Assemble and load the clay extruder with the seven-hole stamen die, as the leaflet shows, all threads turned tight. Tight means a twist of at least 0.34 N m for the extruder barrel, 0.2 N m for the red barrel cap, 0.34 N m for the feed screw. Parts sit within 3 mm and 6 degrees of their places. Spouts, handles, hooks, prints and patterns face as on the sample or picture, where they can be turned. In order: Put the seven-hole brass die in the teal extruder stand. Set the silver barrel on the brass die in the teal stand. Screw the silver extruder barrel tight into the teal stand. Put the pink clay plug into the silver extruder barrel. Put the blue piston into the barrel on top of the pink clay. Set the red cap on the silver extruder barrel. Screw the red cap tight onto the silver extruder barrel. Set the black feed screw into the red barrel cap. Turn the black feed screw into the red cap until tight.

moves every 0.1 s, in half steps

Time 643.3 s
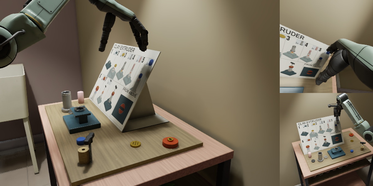C517 R484520451500600500599500515115t519487648i527625649m505626650r484626645e410512388

hold
hold
R500502500e496494496
Re493486493
Re492482489
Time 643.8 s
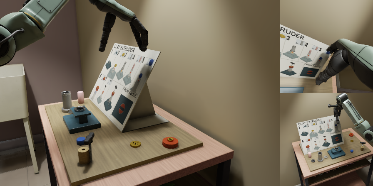C517 R484520451500600500599500515115t519487648i527625649m505626650r484626645e410511387

Re490480487
Re492480489
R500498500e493482490
Re494488494
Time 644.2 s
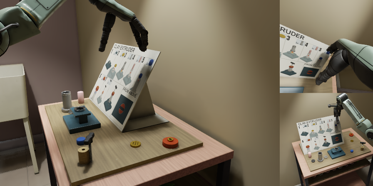C517 R484520451500600500599500515115t519487648i527625649m505626650r484626645e408506385

hold
hold
hold
hold
Rm500499500
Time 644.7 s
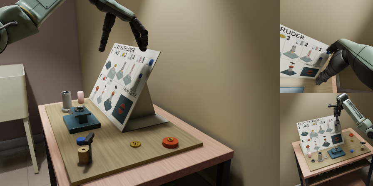C517 R484520451500600500599500515115t519487648i527625649m505626650r484626645e408506385

Ri498500500m500486501r500492501
Ri495500500m501449484r500462497
Ri493500499m502432456r502428468
Rm502447447r502435444
